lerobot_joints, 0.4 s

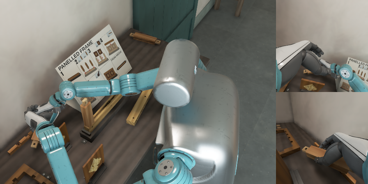R joints 65 1 -36 53 47 -47 23, 696 30 95, 2 58 -82, 98 16 14, 32, tips 15 21 124, 20 69 125, 3 66 125. L joints 67 32 -35 104 59 -63 77, 598 63 314, 8 -86 -50, -100 -9 1, 59, tips 15 -10 125, 21 -84 126, 4 -84 125. Torso joints 260. Base. Camera 88 676 1239, 15 -64 -76, -97 -23 0
{"right_j1.pos": 64.6, "right_j2.pos": 1.1, "right_j3.pos": -36.3, "right_j4.pos": 53.3, "right_j5.pos": 46.6, "right_j6.pos": -47.1, "right_j7.pos": 23.1, "right_grip.pos": 33, "right_thumb_x.pos": 14.8, "right_thumb_y.pos": 20.8, "right_thumb_z.pos": 124.2, "right_index_x.pos": 20.5, "right_index_y.pos": 69.2, "right_index_z.pos": 125.0, "right_middle_x.pos": 3.5, "right_middle_y.pos": 66.1, "right_middle_z.pos": 125.1, "left_j1.pos": 66.5, "left_j2.pos": 31.6, "left_j3.pos": -34.6, "left_j4.pos": 104.4, "left_j5.pos": 59.4, "left_j6.pos": -62.8, "left_j7.pos": 76.6, "left_grip.pos": 62, "left_thumb_x.pos": 15.2, "left_thumb_y.pos": -9.7, "left_thumb_z.pos": 124.6, "left_index_x.pos": 21.0, "left_index_y.pos": -83.8, "left_index_z.pos": 125.7, "left_middle_x.pos": 4.2, "left_middle_y.pos": -84.3, "left_middle_z.pos": 125.4, "t1.pos": 260.5, "forward.pos": 0.0, "left.pos": 0.0, "turn_left.pos": 0.0}

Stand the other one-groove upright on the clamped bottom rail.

{"right_j1.pos": 69.8, "right_j2.pos": 4.1, "right_j3.pos": -40.1, "right_j4.pos": 61.9, "right_j5.pos": 46.3, "right_j6.pos": -56.1, "right_j7.pos": 16.0, "right_grip.pos": 18, "right_thumb_x.pos": 16.4, "right_thumb_y.pos": 43.0, "right_thumb_z.pos": 118.3, "right_index_x.pos": 20.2, "right_index_y.pos": 54.8, "right_index_z.pos": 121.2, "right_middle_x.pos": 3.9, "right_middle_y.pos": 58.0, "right_middle_z.pos": 122.2, "left_j1.pos": 66.5, "left_j2.pos": 31.6, "left_j3.pos": -34.6, "left_j4.pos": 104.4, "left_j5.pos": 59.4, "left_j6.pos": -62.8, "left_j7.pos": 76.6, "left_grip.pos": 62, "left_thumb_x.pos": 15.4, "left_thumb_y.pos": -9.3, "left_thumb_z.pos": 124.6, "left_index_x.pos": 21.0, "left_index_y.pos": -84.1, "left_index_z.pos": 125.7, "left_middle_x.pos": 4.2, "left_middle_y.pos": -84.1, "left_middle_z.pos": 125.3, "t1.pos": 260.5, "forward.pos": -0.2, "left.pos": -0.1, "turn_left.pos": 0.0}
